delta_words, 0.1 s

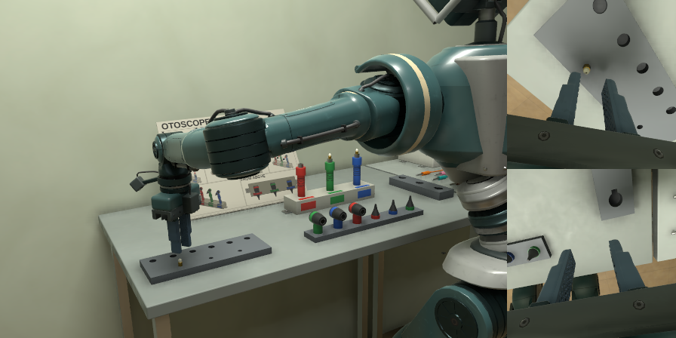R 506 295 1282, 1 100 0, 89 -1 45, 40. L -172 385 906, 0 100 0, 43 -1 90, 26. Base. Camera 1248, -1 24 97, 100 5 0

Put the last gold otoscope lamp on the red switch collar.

R right 0 L left 6 down 5 near 5 tipaway 0 B500500500
